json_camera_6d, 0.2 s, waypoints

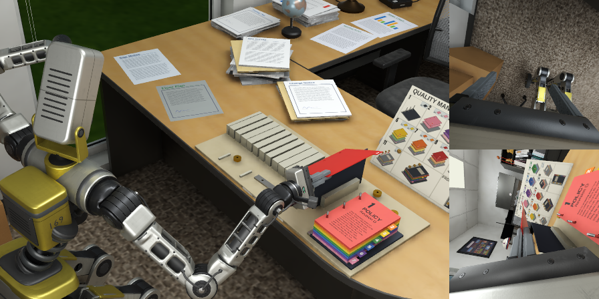R 286 72 1641, 80 -33 50, 25 94 22, 1. L -527 -165 1989, -2 81 59, 76 40 -51, 110. Base. Camera 1972, 2 -81 -59
{"right": {"position": [0.286, 0.072, 1.641], "rotation": [0.543, 0.052, -0.838, 0.254, 0.941, 0.223], "gripper": 0.001}, "left": {"position": [-0.527, -0.165, 1.989], "rotation": [0.646, -0.439, 0.624, 0.763, 0.395, -0.512], "gripper": 0.110}, "base": [0.000, 0.000, 0.000]}

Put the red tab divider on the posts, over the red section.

{"right": {"position": [0.299, 0.090, 1.619], "rotation": [0.577, 0.201, -0.792, 0.170, 0.919, 0.357], "gripper": 0.000}, "left": {"position": [-0.528, -0.165, 1.988], "rotation": [0.646, -0.439, 0.625, 0.763, 0.395, -0.512], "gripper": 0.110}, "base": [0.000, 0.000, 0.000]}
